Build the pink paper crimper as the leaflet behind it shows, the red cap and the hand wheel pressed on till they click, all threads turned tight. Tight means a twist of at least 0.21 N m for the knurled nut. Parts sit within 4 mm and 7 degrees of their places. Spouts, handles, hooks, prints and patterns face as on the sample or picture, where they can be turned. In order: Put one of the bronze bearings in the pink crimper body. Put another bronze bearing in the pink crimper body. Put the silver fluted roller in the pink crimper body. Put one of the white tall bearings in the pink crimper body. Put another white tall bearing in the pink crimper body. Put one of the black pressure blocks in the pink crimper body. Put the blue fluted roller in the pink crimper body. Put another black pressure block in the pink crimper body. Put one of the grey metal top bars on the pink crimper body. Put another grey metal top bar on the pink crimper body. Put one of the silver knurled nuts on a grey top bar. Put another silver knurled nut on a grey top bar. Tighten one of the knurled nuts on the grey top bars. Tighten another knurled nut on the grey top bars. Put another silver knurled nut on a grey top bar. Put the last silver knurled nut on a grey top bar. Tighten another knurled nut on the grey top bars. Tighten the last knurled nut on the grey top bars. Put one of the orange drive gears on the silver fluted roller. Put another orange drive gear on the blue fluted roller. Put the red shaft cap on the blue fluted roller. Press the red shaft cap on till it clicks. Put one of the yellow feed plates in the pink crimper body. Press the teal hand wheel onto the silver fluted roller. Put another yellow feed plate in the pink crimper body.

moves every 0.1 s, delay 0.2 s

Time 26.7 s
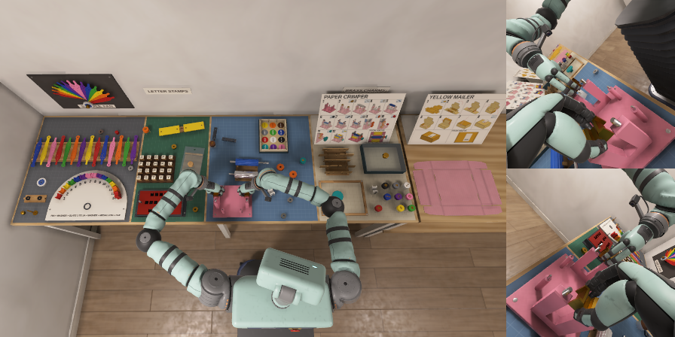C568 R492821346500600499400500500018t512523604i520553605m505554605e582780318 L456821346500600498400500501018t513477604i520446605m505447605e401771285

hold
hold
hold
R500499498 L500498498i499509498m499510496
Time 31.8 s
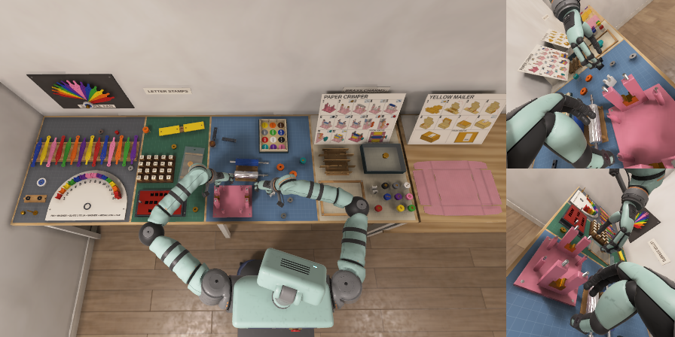C568 R512814347499600500408499539037t512515605i520565606m506564606e605772315 L466813356496600497407496464050t513492604i520429606m506429605e405765291

R535498502500518500500 L519509516499482502500
R535498502500518500500 L519509515499481502500
R535498502500519499500 L518509515499481502500
R535497502500519499500 L518509515499482502500
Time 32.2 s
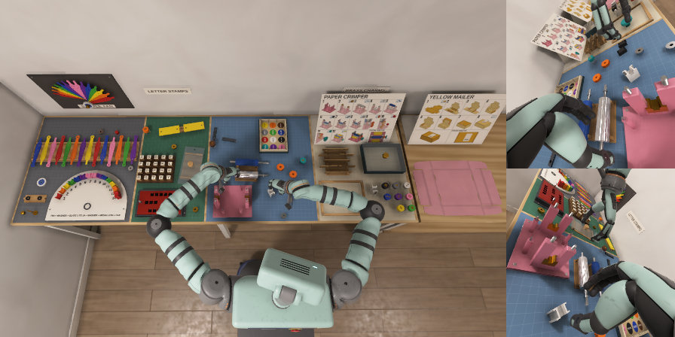C568 R529813348499600500425500566037t512515605i520565606m506564606e618769310 L475817364495600493424491436050t513492604i520429606m506429605e412765298

R534497501500518500500 L518509515499482502500
R534497501500518500500e519490486 L518509515499481502500
R535497502500518499500 L517509515499481502500
R534497502500518499500 L517510514499482501500
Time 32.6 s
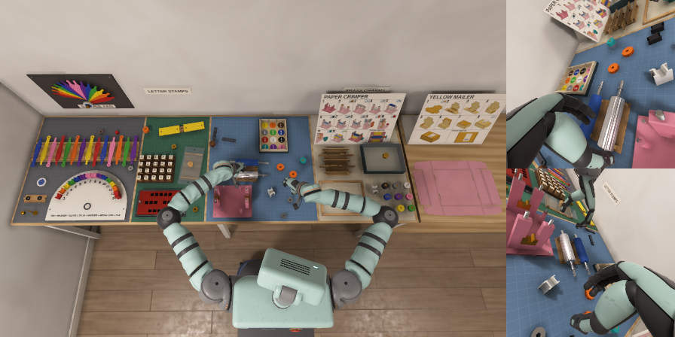C568 R545813349499600500447500585037t512515605i520565606m506564606e628766304 L483822371495599488445487418050t513492604i520429606m506429605e421765305

R534497502500519500500 L515511512499482501500
R534498501500519500500 L510515509498481501500e525502512
R534498501500518499500 L506519505498482501500
R534498502500518499500 L503518501499484501500
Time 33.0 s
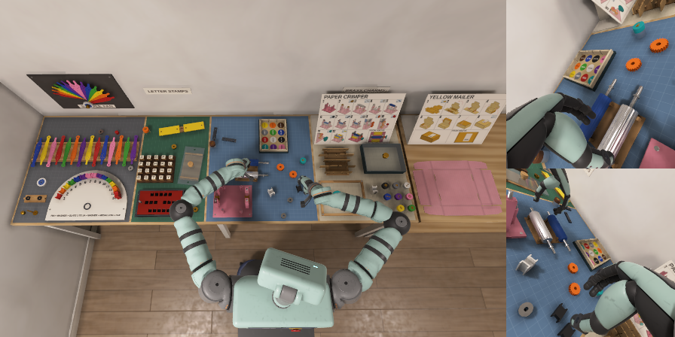C568 R560812350499600500473500596037t512515605i520565606m506564606e635762297 L490827378496599484471484406050t513492604i520429606m506429605e432766312

R533499502499519500500 L500516499499487501500
R533499502500519500500 L499508499
R533500502500518499500 L499502499500498500500
R534500501500518499500
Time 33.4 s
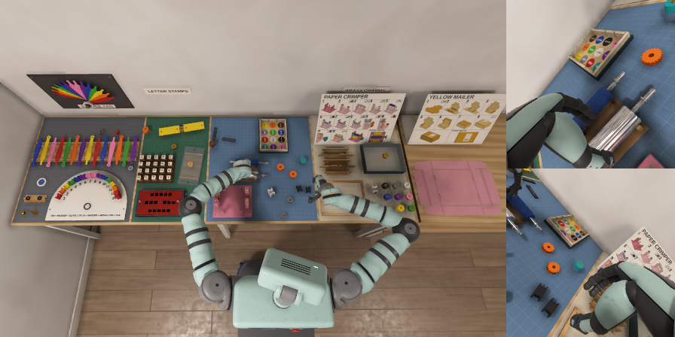C568 R576812351499600500502500600037t512515605i520565606m506564606e640759290 L492835379499598481495481402050t513492604i520429606m506429605e438768315

R534501501500519499500
R533501502500519499500
R533501502500519500500
R533501502500518500500
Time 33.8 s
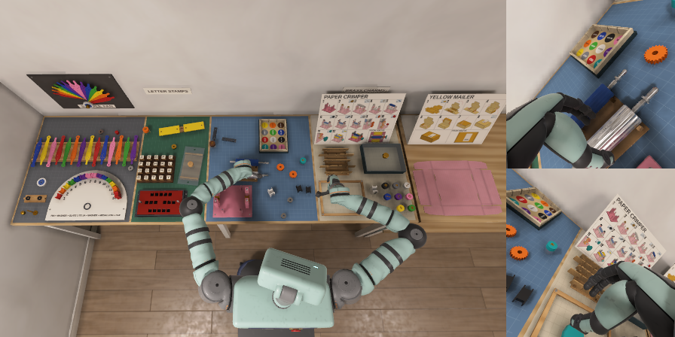C568 R591813352499600500530500595037t512515605i520565606m506564606e644758285 L492836379499598481497481402050t513492604i520429606m506429605e439768315

R534501502500518499500
R533501502500518499500
R534500502500519499500
R534501501500519499500
